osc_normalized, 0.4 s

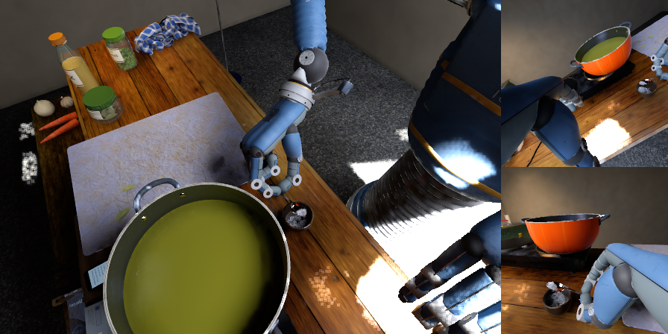R 759 -107 42, 18 57 -80, 98 -11 15, 0, tips 30 62 176, 34 85 178, 11 72 105, -18 68 93. L 643 214 189, 0 0 -100, -100 0 0, 154, tips 27 17 196, 37 -167 198, 7 -168 200, -22 -169 194. Camera 958 172 649, -24 -52 -82, -87 50 -6

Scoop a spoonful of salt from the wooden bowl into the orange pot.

[-0.011, 0.071, -0.007, 0.398, 0.026, 0.013, 1.00, 0.000, 0.000, 0.000, 0.000, 0.000, 0.000, 0.000, 0.000, 0.000, 0.000, 0.000, 0.000, 0.000, -0.003, 0.001, 0.000, 0.000, 0.000, -1.00, 0.000, 0.000, 0.000, 0.000, 0.000, 0.000, 0.000, 0.000, 0.000, 0.000, 0.000, 0.000]
